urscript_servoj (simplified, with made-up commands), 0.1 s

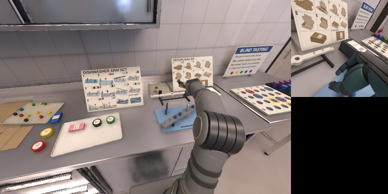R joints 40 15 15 91 -25 33 66, 545 -249 125, 39 15 -91, 36 -93 0, 10, tips 13 24 105, 13 56 105, 5 37 60. Torso joints 463. Base. Camera 25 141 565, 78 -16 -61, -20 -98 0
servoj([0.6898, 0.2646, 0.2645, 1.5950, -0.4292, 0.5814, 1.1581])
rq_move(222)
set_thumb([0.013, 0.024, 0.105])
set_index([0.013, 0.056, 0.105])
set_middle([0.005, 0.037, 0.060])
set_torso([0.463])
set_base([0.000, 0.000, 0.0000])

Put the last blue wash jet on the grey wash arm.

servoj([0.5702, 0.3179, 0.2476, 1.5222, -0.5290, 0.6349, 1.3024])
rq_move(206)
set_thumb([0.012, 0.019, 0.105])
set_index([0.012, 0.058, 0.105])
set_middle([0.005, 0.038, 0.061])
